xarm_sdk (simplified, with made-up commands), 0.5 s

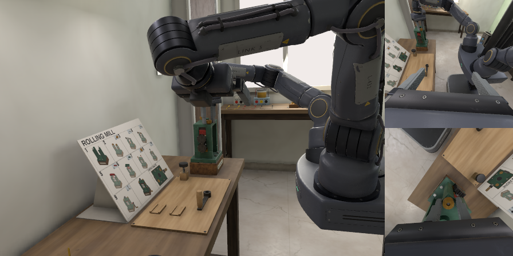R 532 -270 234, 0 1 -100, 72 70 1, 33. L 358 349 389, -15 -87 -47, -99 16 2, 110. Base. Camera 232 996 459, 28 -94 -19, -96 -27 -5
right.set_servo_cartesian([531.6, -269.5, 234.4, 179.6, -0.1, 134.3])
right.set_gripper_position(255)
left.set_servo_cartesian([358.1, 349.3, 388.8, 177.4, -62.0, -97.0])
left.set_gripper_position(850)
base.move(0.0, 0.0, 0.0)

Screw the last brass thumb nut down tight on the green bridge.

right.set_servo_cartesian([531.4, -269.7, 234.1, 179.6, -0.1, 134.2])
right.set_gripper_position(147)
